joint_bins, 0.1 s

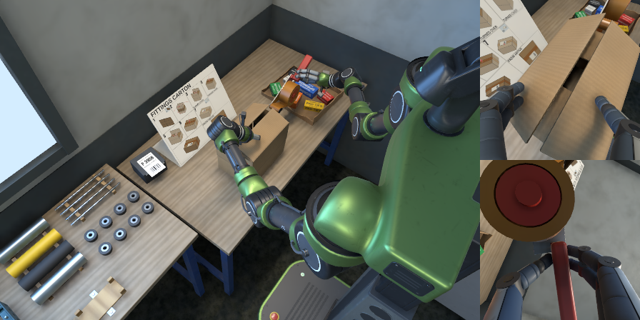R joints 55 28 57 51 -59 -108, 613 -618 271, 93 37 -2, -15 44 89, 16, tips 0 -17 145, 12 16 146, -12 16 146. L joints -27 35 59 50 -91 41, 615 -199 243, 32 -52 -79, -89 -45 -7, 109, tips 0 63 145, 12 -62 146, -12 -63 146. Torso joints 763. Base. Camera 66 544 1368, 35 -46 -82, -79 -61 1

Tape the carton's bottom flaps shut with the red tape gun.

128 128 127 129 129 127 2 128 128 128 128 128 128 128 128 128 128 128 126 128 129 128 216 128 128 128 128 128 128 128 129 128 128 128 128 128
